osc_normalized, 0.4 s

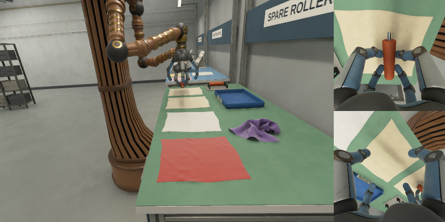R 450 -300 997, 0 0 -100, 0 100 0, 142, tips 0 -81 179, 81 0 179, 0 81 179, -81 0 179. L 446 27 887, 1 0 -100, -67 -74 0, 47, tips 0 33 177, 34 0 177, 1 -33 177, -32 1 176. Base. Camera 436 -1435 1186, -9 93 -34, 100 7 -7

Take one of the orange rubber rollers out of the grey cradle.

[0.000, 0.000, 0.000, 0.000, 0.000, 0.000, -0.45, 0.000, 0.000, 0.000, 0.000, 0.000, 0.000, 0.000, 0.000, 0.000, 0.000, 0.000, 0.000, -0.081, 0.001, -0.171, 0.002, -0.001, -0.065, 0.67, 0.000, 0.000, 0.000, 0.000, 0.000, 0.000, 0.000, 0.000, 0.000, 0.000, 0.000, 0.000, 0.000, 0.000, 0.000]
